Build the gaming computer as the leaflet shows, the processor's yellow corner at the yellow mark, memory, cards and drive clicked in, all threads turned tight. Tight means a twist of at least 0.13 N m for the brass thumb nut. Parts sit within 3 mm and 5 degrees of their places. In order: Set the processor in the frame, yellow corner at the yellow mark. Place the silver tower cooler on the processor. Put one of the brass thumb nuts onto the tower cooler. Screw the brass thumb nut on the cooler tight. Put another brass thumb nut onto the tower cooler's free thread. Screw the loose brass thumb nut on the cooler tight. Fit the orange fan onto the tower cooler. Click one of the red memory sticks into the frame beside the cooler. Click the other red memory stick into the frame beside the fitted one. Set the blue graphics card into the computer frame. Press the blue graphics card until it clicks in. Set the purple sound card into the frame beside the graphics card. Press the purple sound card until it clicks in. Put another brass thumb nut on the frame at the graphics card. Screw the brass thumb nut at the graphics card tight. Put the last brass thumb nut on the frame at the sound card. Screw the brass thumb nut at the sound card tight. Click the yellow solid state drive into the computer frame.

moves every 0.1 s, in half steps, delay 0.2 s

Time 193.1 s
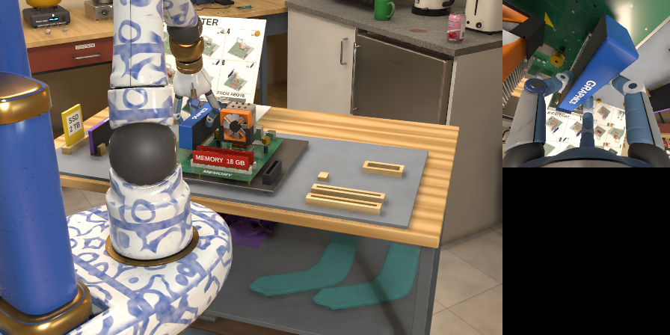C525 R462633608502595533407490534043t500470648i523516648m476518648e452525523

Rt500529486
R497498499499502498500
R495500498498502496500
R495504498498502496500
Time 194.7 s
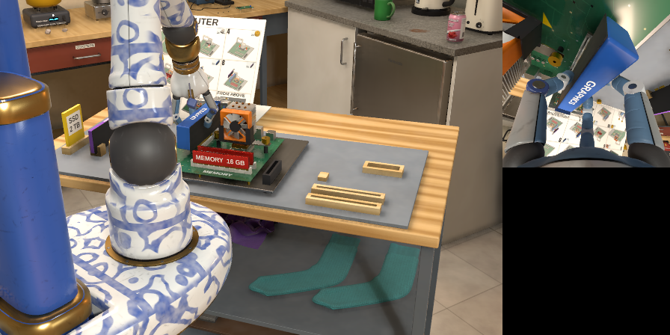C525 R461634607504595532407492536042t500471650i522517648m476518648e450525523

R501498497t500506497
R501494497t500509495
Rt500514492
Rt500520490
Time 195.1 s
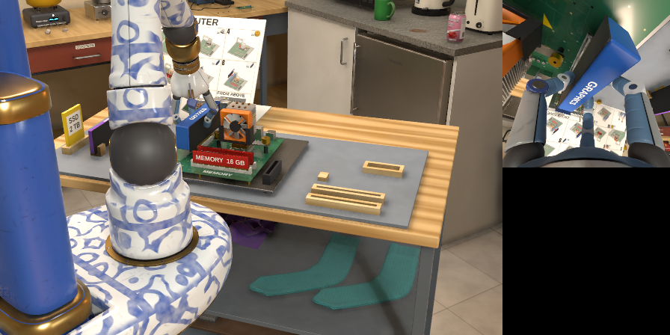C525 R461634607504595532407492536043t500470648i523517648m476518648e450525523

Rt500526488
Rt500527488
hold
R501498497501498502500
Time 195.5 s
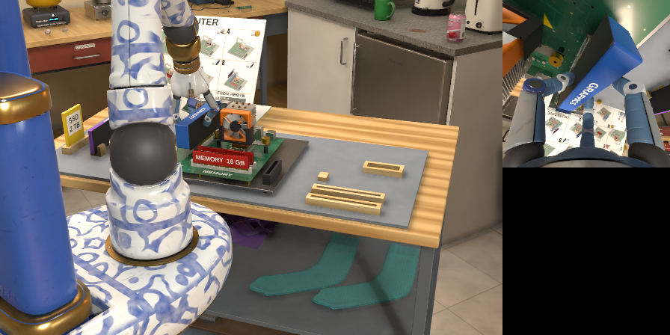C525 R461633607504595531407492536042t500474646i522519648m476520648e450525523

R503500496503496505500
R505500497504496507500
R503502496
R501504497
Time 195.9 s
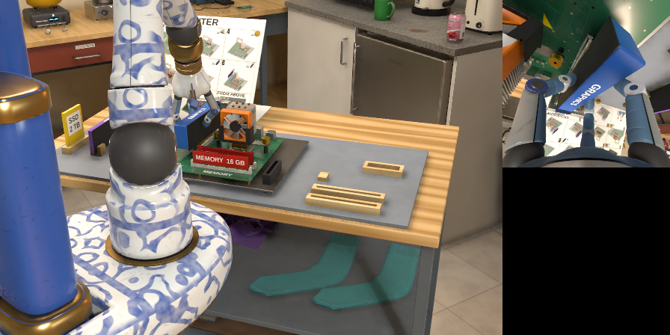C525 R462634607500594533407489534043t500476646i522521649m475522648e453525523

R499506498
R499508498
hold
R502496499500500500500t500500502
